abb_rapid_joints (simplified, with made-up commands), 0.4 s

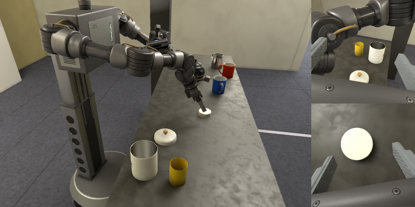R joints 82 3 -97 67 -56 -22 -56, 669 20 75, 43 20 -88, 42 -91 0, 90. L joints 43 30 -39 140 -42 -32 -109, 443 -4 334, 44 -90 -7, -89 -42 -17, 110. Torso joints 869. Camera 777 -965 651, -30 81 -51, 94 35 0
T_ROB_R: MoveAbsJ [82.3,2.8,-97.3,67.2,-56.3,-21.6,-55.8], v10, fine, tool0;
T_ROB_R: g_MoveTo 90.0;
T_ROB_L: MoveAbsJ [43.0,30.2,-39.4,140.2,-41.6,-32.0,-109.3], v10, fine, tool0;
T_ROB_L: g_MoveTo 110.0;
Set_torso [869.0];

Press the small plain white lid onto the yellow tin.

T_ROB_R: MoveAbsJ [81.8,-0.4,-97.9,61.9,-54.6,-20.1,-58.6], v60, fine, tool0;
T_ROB_L: MoveAbsJ [43.0,30.2,-39.4,140.2,-41.6,-31.9,-109.4], v10, fine, tool0;
